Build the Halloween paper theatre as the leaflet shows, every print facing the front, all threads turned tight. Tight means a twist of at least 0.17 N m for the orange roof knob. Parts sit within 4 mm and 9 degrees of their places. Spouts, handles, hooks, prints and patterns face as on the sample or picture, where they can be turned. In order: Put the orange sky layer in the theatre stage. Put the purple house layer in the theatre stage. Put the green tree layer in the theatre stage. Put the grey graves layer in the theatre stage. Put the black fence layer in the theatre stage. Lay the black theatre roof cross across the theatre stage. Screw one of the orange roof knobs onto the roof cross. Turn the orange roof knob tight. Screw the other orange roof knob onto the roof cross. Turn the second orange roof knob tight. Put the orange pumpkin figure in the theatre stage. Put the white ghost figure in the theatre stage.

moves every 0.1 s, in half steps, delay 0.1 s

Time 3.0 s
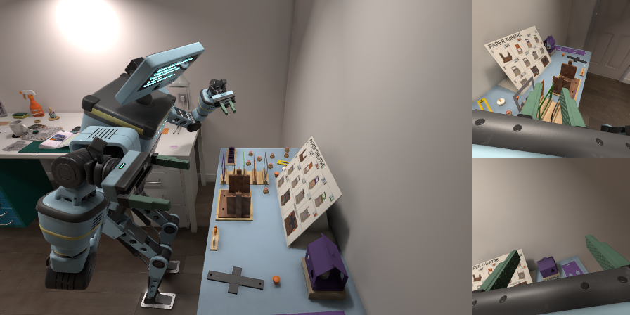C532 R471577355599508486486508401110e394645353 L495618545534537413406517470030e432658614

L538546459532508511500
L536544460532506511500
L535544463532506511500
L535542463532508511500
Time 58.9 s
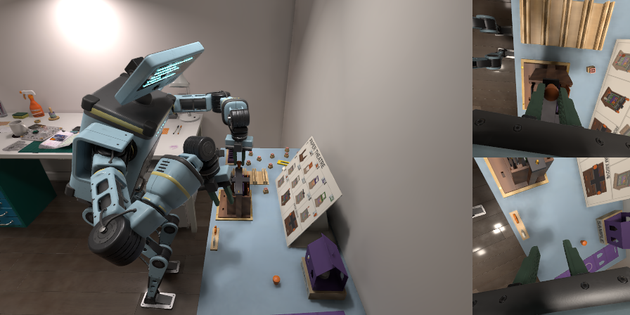C532 R490640411531595500594469488040e430618354 L503652485501600501599499486023e481607558

L500508500500500500500
L500506500500544500500
L500502500500586500500
L500502500500606500500
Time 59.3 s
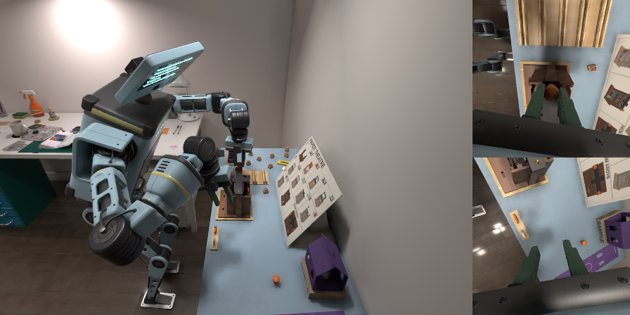C532 R490640411531595500594469488040e430618354 L504654485501600501595499468023e481607558

L500502500500606500500
L500502500500606500500
L500502500500610500500
L500502500500610500500
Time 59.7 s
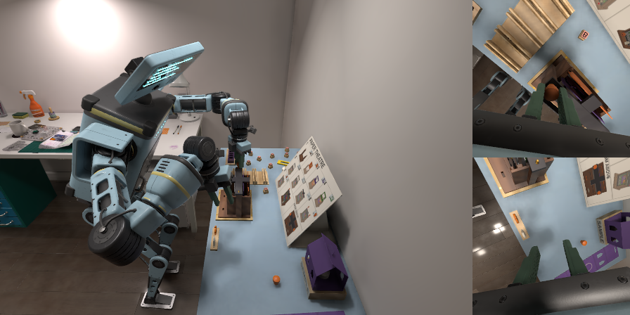C532 R490640411531595500594469488040e430618354 L504654485501600501543500410023e481608558

L500502500500610500500
L500502500500608500500
L500502500500608500500
L500502500500608500500
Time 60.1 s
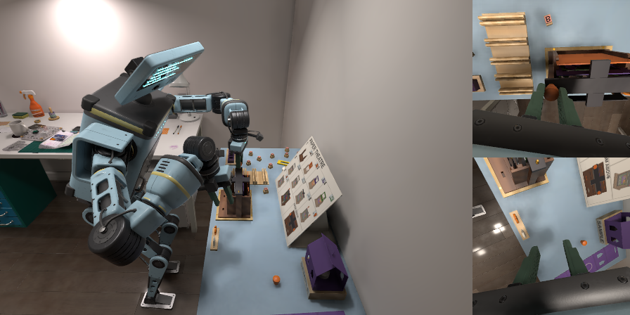C532 R490640411531595500594469488040e430618354 L504654485501600500462501408023e481608558

L501502502500608500500
L501502502500608500500
L501502502500608500500
L501502502500608500500
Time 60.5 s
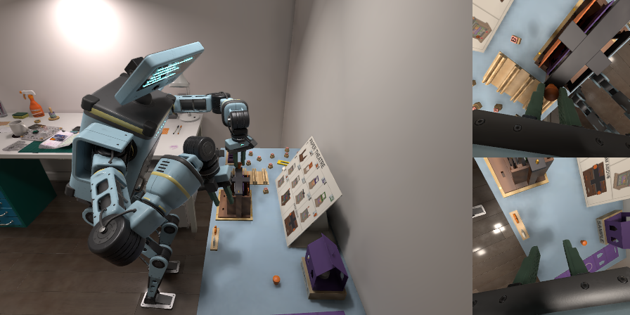C532 R490640411531595500594469488040e430618354 L504654485501600500406501465023e481608558

L501502502502608499500
L500502500502608499500
L500502500500608500500
L500502500500608500500
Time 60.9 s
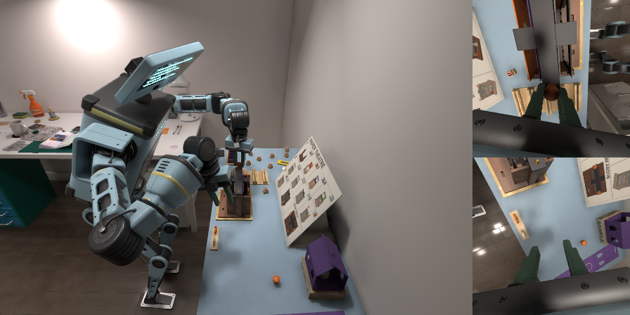C532 R490640411531595500594469488040e430618354 L503654485501600501410501544023e481608558

L500502500500608500500
L500502500500608500500
L500502500500608500500
L500502500500608500500
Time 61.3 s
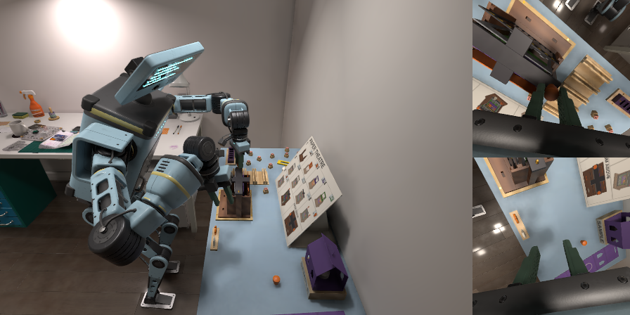C532 R490640411531595500594469488040e430618354 L503654485501600500472500596023e481608558

L500502500500608500500
L500502500500608500500
L500502500500608500500
L500502500500608500500
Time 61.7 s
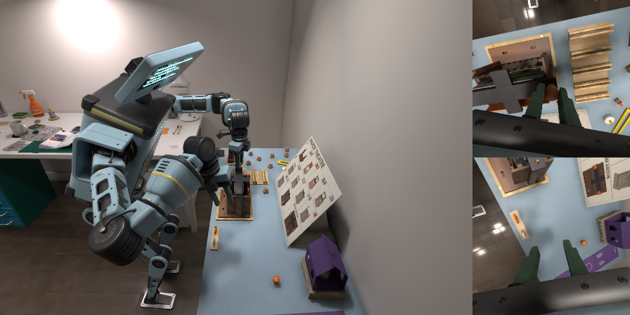C532 R490640411531595500594469488040e430618354 L503654485501600500551499586023e481608558

L500502500500600500500
L500502500500562500500
L500502500502522499500
hold
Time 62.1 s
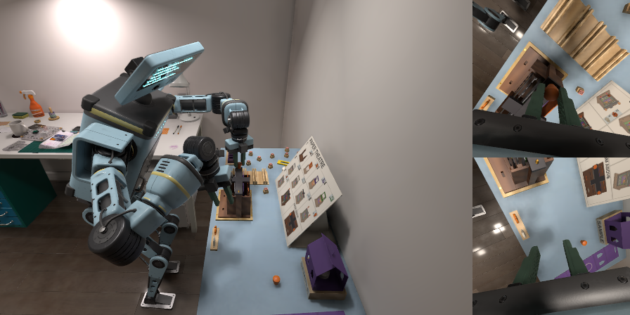C532 R490640411531595500594469488040e430618354 L503654485501600500590499543023e481608558

hold
L500502500500498500510
L500502500500498500508
hold
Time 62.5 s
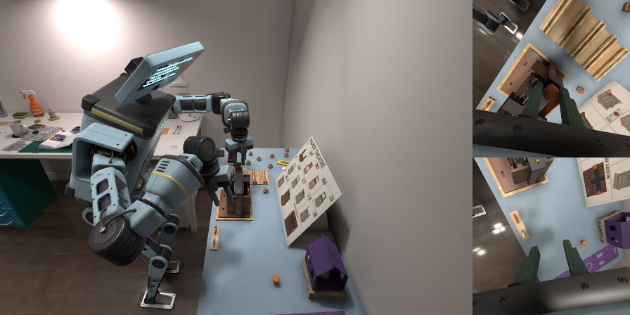C532 R490640411531595500594469488040e430618354 L503654485500600501590499543032e481608558

hold
L500498500500492500500
L500498500500456500500
L502500499500414500500
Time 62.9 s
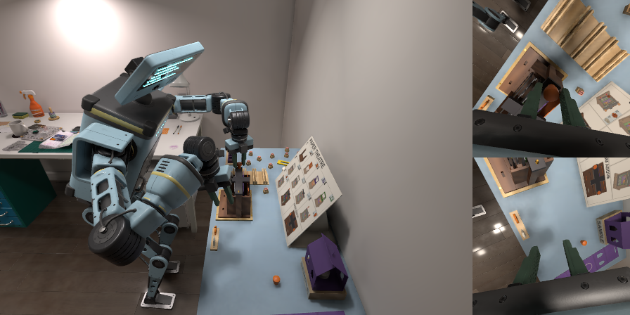C532 R490640411531595500594469488040e430618354 L503654485501600501587499549031e481608558

L500500500500396500500e501492497
L500500500500392500500
L500500500500392500500
L500500500500392500500
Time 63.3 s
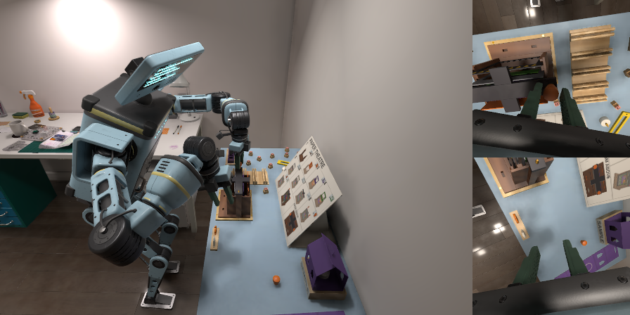C532 R490640411531595500594469488040e430618354 L504654485501600501527499596031e481607558

L500500500500392500500
L500500500500392500500
L500500500500392500500
L500500500500390500500
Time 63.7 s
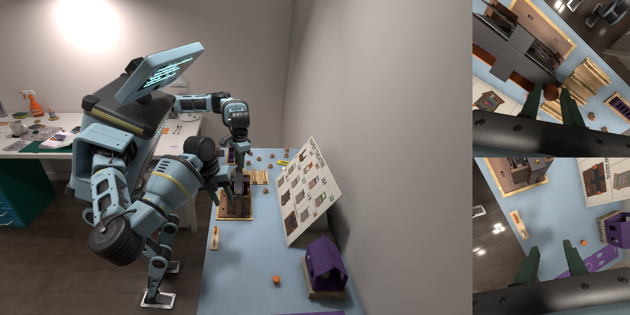C532 R490640411531595500594469488040e430618354 L504654485501600501448500586031e481608558

L500500500500390500500
L500500500500392500500
L500500500500394500500
L500500500500392500500
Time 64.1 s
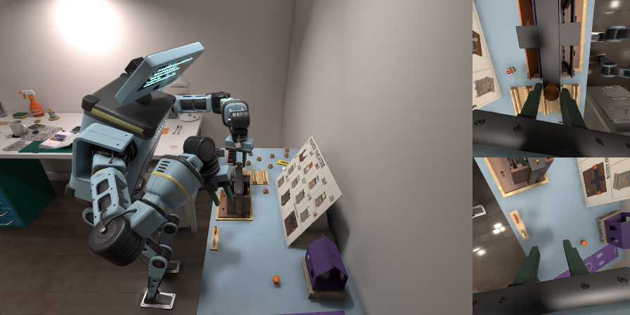C532 R490640411531595500594469488040e430618354 L504654485501600500402500520031e481608558

L500500500502392499500
L500500500502392499500
L500500500500392500500
L500500500500392500500
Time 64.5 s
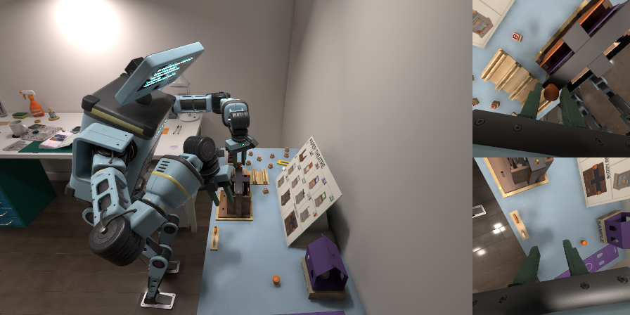C532 R490640411531595500594469488040e430618354 L504654485501600501419501442031e481608558

L500500500500392500500
L500500500500392500500
L500500500500390500500
L500500500500392500500
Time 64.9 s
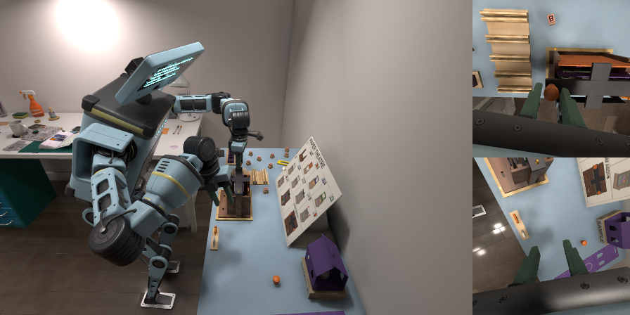C532 R490640411531595500594469488040e430618354 L504654485500600500487501401031e481608558

L500500500500392500500
L500502500502392499500
L500502500502392499500
L500500500500392500500
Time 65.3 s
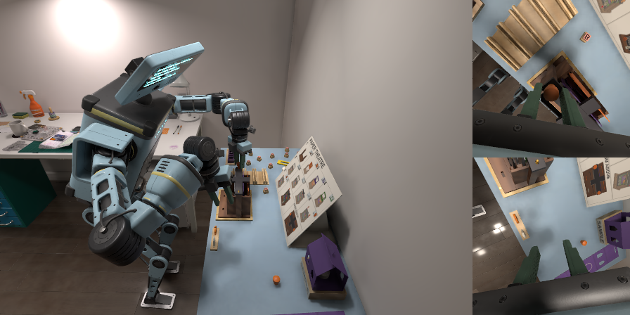C532 R490640411531595500594469488040e430618354 L504654485501600501565500424031e481608558

L500500500500394500500
L500500500500402500500
L500500500500438500500
L500500500500478500500
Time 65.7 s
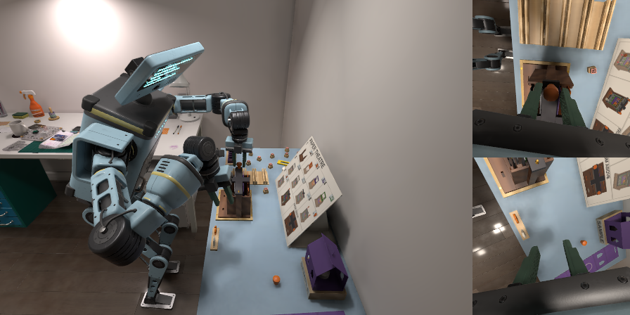C532 R490640411531595500594469488040e430618354 L504654485501600501599499488031e481608558

hold
L500500500500500500488
hold
hold
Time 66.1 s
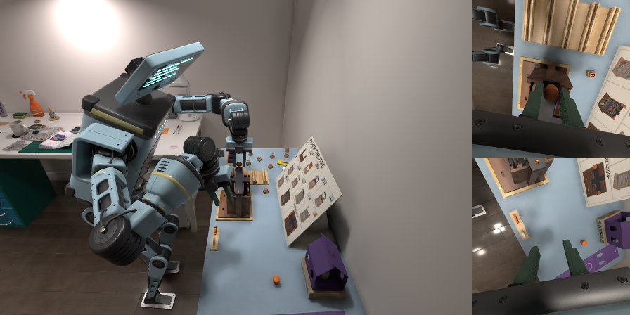C532 R490640411531595500594469488040e430618354 L504654485501600501600499493023e481608558

hold
L500500500500508500500
L500500500500546500495
L500500500500586500500
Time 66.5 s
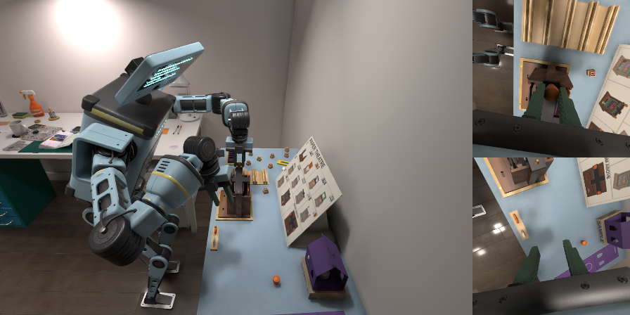C532 R490640411531595500594469488040e430618354 L504654485501600501599499485022e481608558

L500500500500604500500
L500500500500608500500
L500500500500608500500
L500500500500608500500
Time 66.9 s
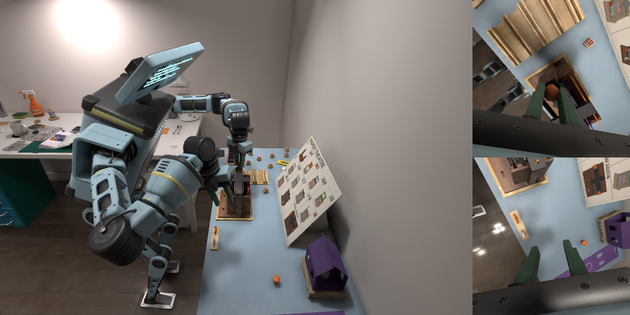C532 R490640411531595500594469488040e430618354 L504654485501600501560500420022e481608558

L500500500500608500500
L500500500500608500500
L500500500500608500500
L500500500500608500500
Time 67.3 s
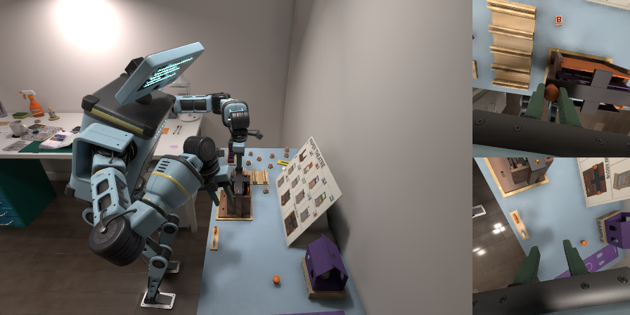C532 R490640411531595500594469488040e430618354 L504654485501600501482501402022e481609558

L500500500500608500500
L500500500500608500500e500492500
L500500500500608500500
L500500500500606500500
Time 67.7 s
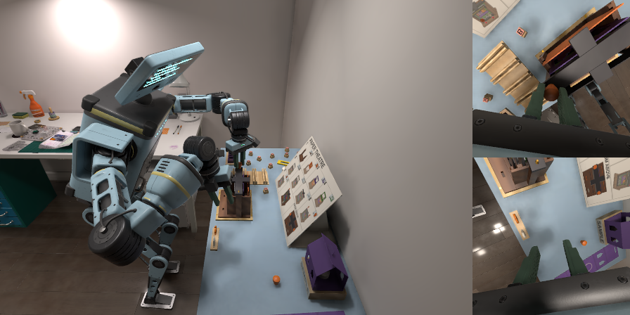C532 R490640411531595500594469488040e430618354 L504654485501600500415501447022e481608558

L500500500500608500500
L500500500500610500500
L500500500500608500500
L500500500500608500500
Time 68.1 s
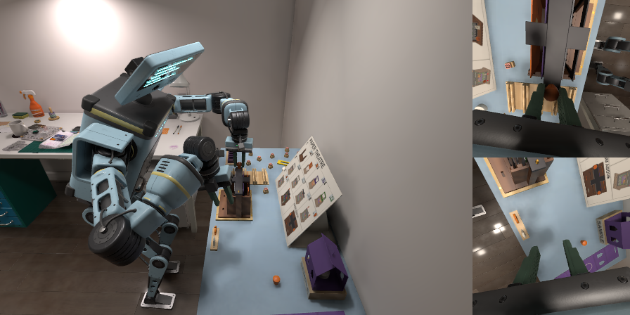C532 R490640411531595500594469488040e430618354 L504654485501600500403501525022e481608558

L500500500500608500500
L500500500500608500500
L500500500500608500500
L500500500500608500500
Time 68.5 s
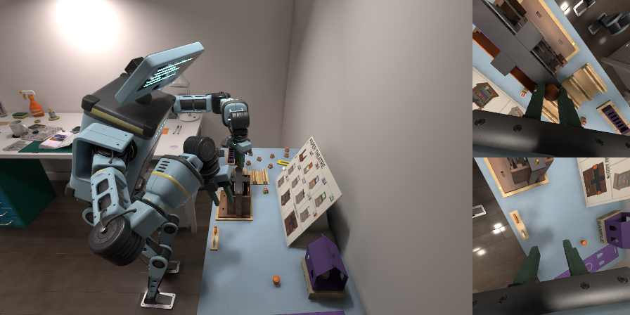C532 R490640411531595500594469488040e430618354 L504654485501600500453500588022e481608558

L500500500502606499500
L500500500500608500500
L500500500500608500500
L500500500500608500500
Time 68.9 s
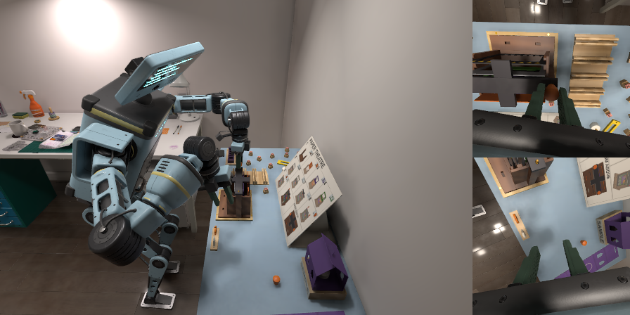C532 R490640411531595500594469488040e430618354 L504654485501600500532499595022e481608558

L500500500500608500500
L500500500500600500500
L500500500500562500500
L500500500500522500500
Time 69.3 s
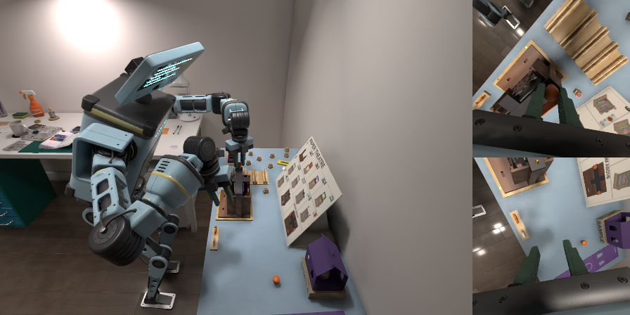C532 R490640411531595500594469488040e430618354 L504654485501600500588499547022e481608558

hold
hold
L500500500500500500510
L500500500500500500508
hold
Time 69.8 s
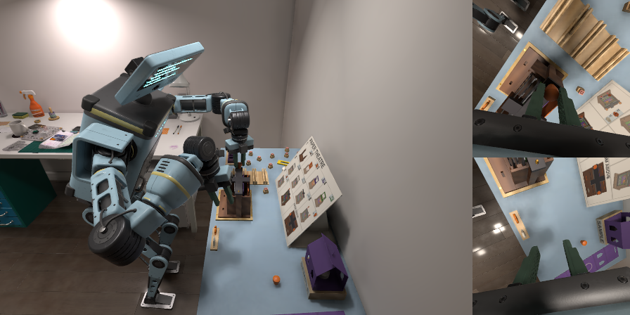C532 R490640411531595500594469488040e430618354 L504654485501600500590499543024e481608558

hold
L500500500500492500500
L500500500500454500500
L500500500500414500500
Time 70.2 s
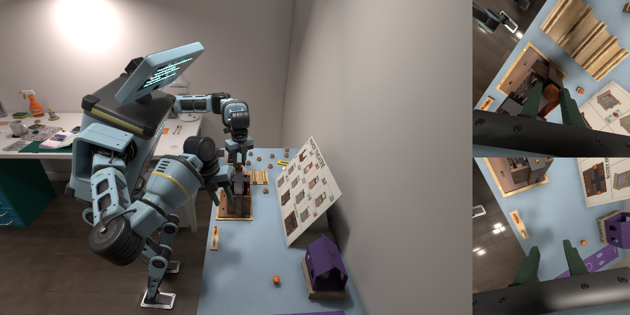C532 R490640411531595500594469488040e430618354 L504654485501600500589499545030e481608558

L500500500500396500500
L500500500500392500500
L500500500500392500500
L500500500500392500500e501492497
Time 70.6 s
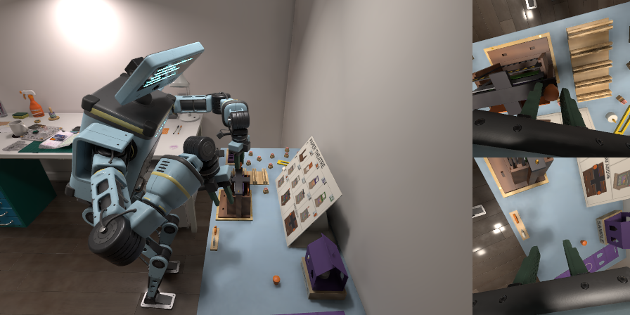C532 R490640411531595500594469488040e430618354 L504654485501600500537499593030e481609558

L500500500500392500500
L500500500500392500500
L500498500500392500500
L500500500500392500500
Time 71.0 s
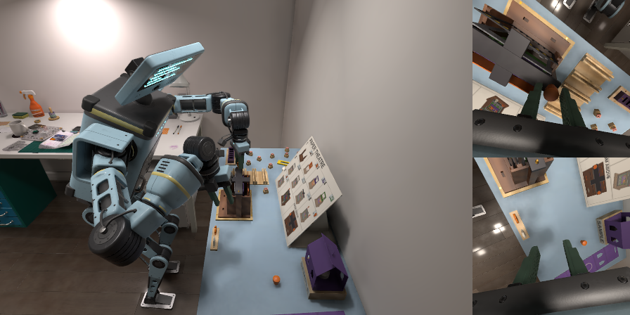C532 R490640411531595500594469488040e430618354 L504654485501600501457500590030e481608558

L500500500500392500500
L500500500500392500500
L500500500500390500500
L500500500500392500500
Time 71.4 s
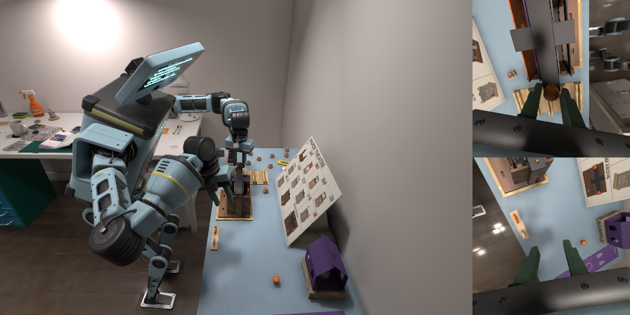C532 R490640411531595500594469488040e430618354 L504654485501600501404500529030e481608558

L500500500500394500500
L500500500500394500500
L500500500500392500500
L500500500500392500500
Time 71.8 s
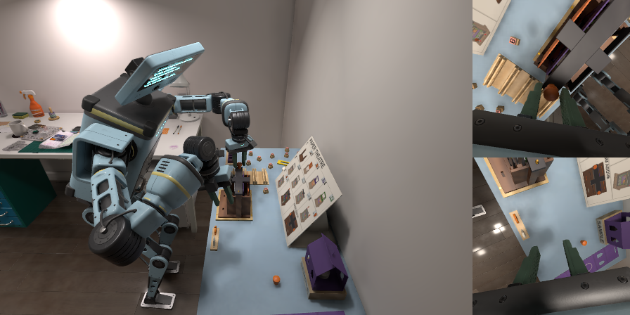C532 R490640411531595500594469488040e430618354 L504654485501600500413501450030e481608558

L500500500502392499500
L500500500502390499500
L500500500500390500500
L500500500500394500500
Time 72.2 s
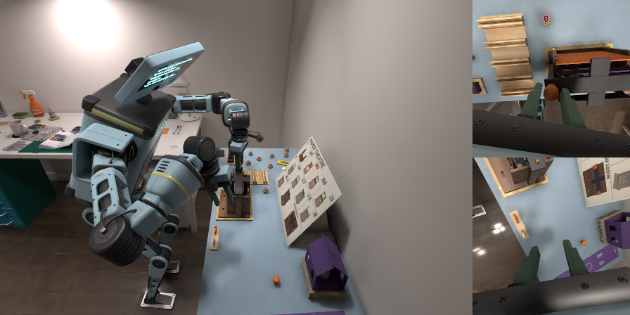C532 R490640411531595500594469488040e430618354 L504654485501600501478501402030e481608558

L500500500500392500500
L500500500500392500500
L500500500500392500500
L500500500500390500500
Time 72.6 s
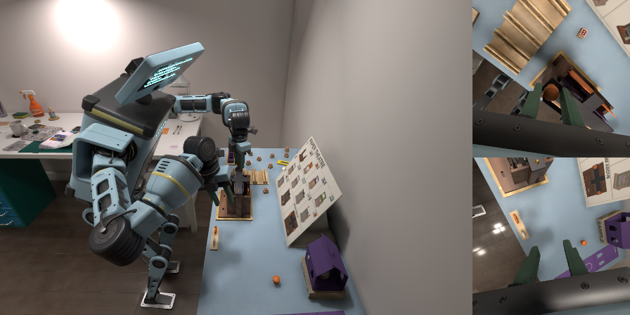C532 R490640411531595500594469488040e430618354 L504654485501600500556500417030e481608558

L498500501500392500500
L500500500500398500500
L500500500500438500500
hold
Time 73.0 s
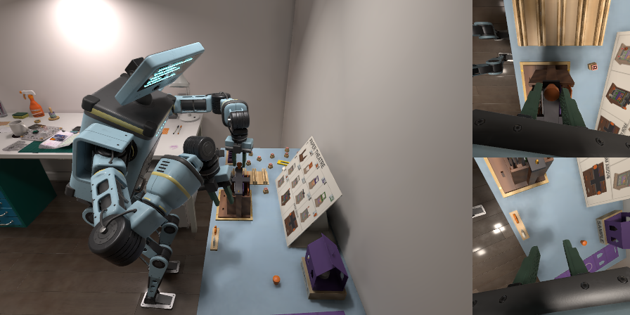C532 R490640411531595500594469488040e430618354 L504654485501600500599499483030e481608558

hold
L500500500500500500488
hold
hold
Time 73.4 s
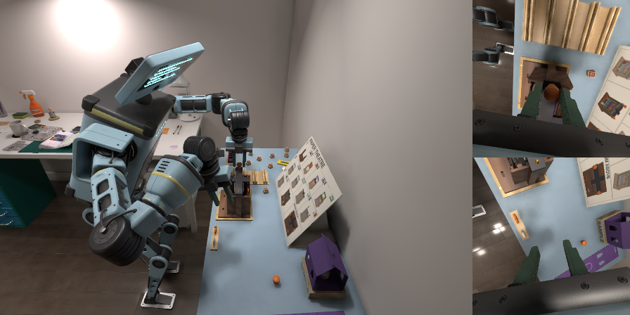C532 R490640411531595500594469488040e430618354 L503654485501600500600499493025e481608558

hold
L500500500500508500500
L500500500500544500495
L500500500500582500500
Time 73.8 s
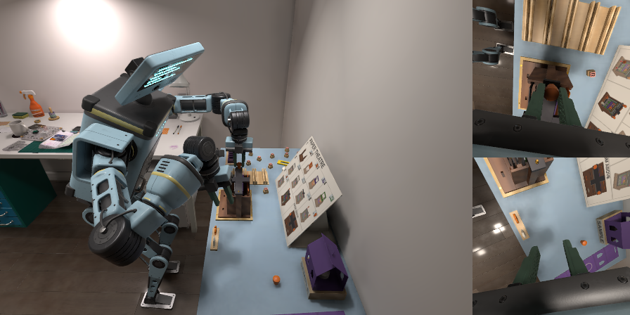C532 R490640411531595500594469488040e430618354 L503654485501600500600499490022e481608558

L500500500500600500500
L500500500500604500500
L500500500500602500500
L500500500500604500500
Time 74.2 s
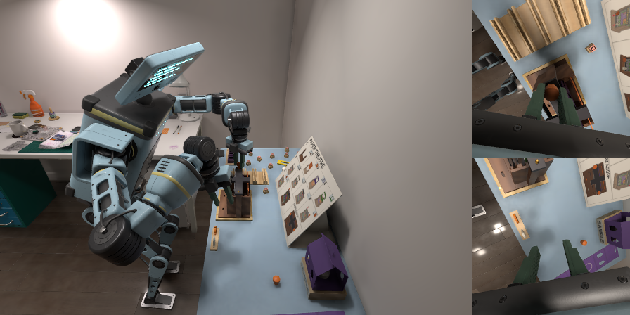C532 R490640411531595500594469488040e430618354 L503654485501600500570500429022e481609558

L500500500500604500500
L500500500500602500500
L500500500500604500500
L500500500500604500500e500492500
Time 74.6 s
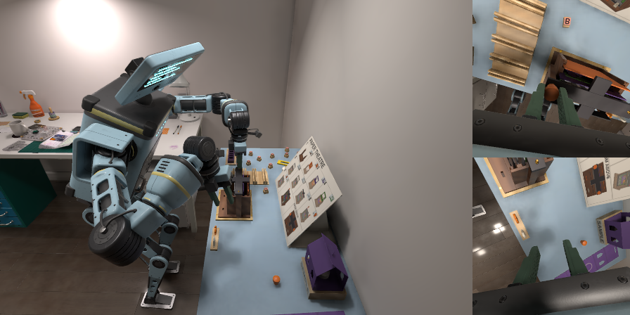C532 R490640411531595500594469488040e430618354 L503654485501600500499500400022e481609558

L500500500500604500500
L500500500500602500500
L500500500500602500500
L500502500500604500500
